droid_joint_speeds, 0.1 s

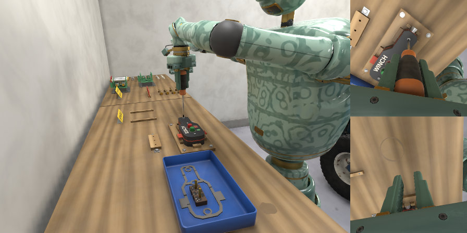R joints 122 72 -103 126 137 -113 -1, 395 -318 148, -1 0 -100, -100 -1 1, 18. L joints 113 -13 -85 70 141 -119 58, 433 -135 198, 0 0 -100, -91 -41 -1, 29. Torso joints 272. Base. Camera 619 662 375, -17 -92 -35, -98 20 -5

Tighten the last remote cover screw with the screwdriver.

[0.01, 0.01, 0.00, 0.02, 0.01, -0.01, 0.01, 0.83, -0.28, -0.08, 0.37, 0.02, -0.10, -0.58, -1.78, 1.00, 0.000, 0.000, 0.000, 0.00]
